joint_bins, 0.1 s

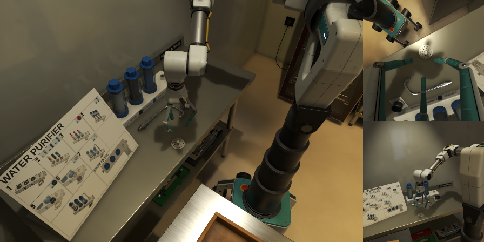R joints 91 21 -117 117 78 -67 88, 445 13 97, 0 0 -100, 98 18 0, 66, tips 0 -39 199, 34 20 199, -34 20 200. Torso joints 459. Base. Camera 270 683 884, 15 -65 -74, -97 -23 0

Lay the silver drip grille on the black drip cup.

124 126 127 125 125 130 126 97 128 128 128 128 128 128 128 128 128 128 128 128 128
